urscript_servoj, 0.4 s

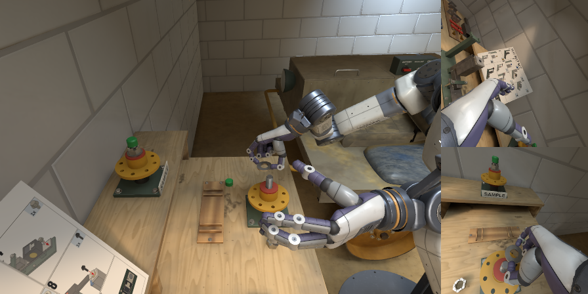R joints 44 22 -38 119 18 -110 83, 553 -111 164, 16 31 -94, 84 -55 -4, 23, tips 17 20 107, 17 72 108, 6 45 62, -10 43 56, -22 42 51. L joints 24 24 -15 137 -12 -71 134, 566 207 370, 86 -49 15, -52 -84 14, 96, tips 15 12 123, 21 -106 124, 4 -106 125, -13 -107 122, -28 -104 102. Torso joints 665. Base. Camera 647 511 658, 4 -83 -56, -100 -2 -4
servoj([0.7609, 0.3895, -0.6635, 2.0747, 0.3061, -1.9228, 1.4496]) # right
rq_move(194) # right
set_thumb([0.017, 0.020, 0.107]) # right
set_index([0.017, 0.072, 0.108]) # right
set_middle([0.006, 0.045, 0.062]) # right
set_ring([-0.010, 0.043, 0.056]) # right
set_little([-0.022, 0.042, 0.051]) # right
servoj([0.4207, 0.4183, -0.2663, 2.3956, -0.2090, -1.2370, 2.3368]) # left
rq_move(0) # left
set_thumb([0.015, 0.012, 0.123]) # left
set_index([0.021, -0.106, 0.124]) # left
set_middle([0.004, -0.106, 0.125]) # left
set_ring([-0.013, -0.107, 0.122]) # left
set_little([-0.028, -0.104, 0.102]) # left
set_torso([0.665])
set_base([0.000, 0.000, 0.0000])

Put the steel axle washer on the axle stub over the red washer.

servoj([0.6917, 0.4026, -0.7096, 2.1680, 0.2277, -1.8436, 1.4791]) # right
rq_move(235) # right
set_thumb([0.017, 0.028, 0.105]) # right
set_index([0.018, 0.063, 0.105]) # right
set_middle([0.006, 0.045, 0.063]) # right
set_ring([-0.010, 0.043, 0.055]) # right
servoj([0.4200, 0.4185, -0.2654, 2.3961, -0.2085, -1.2374, 2.3370]) # left
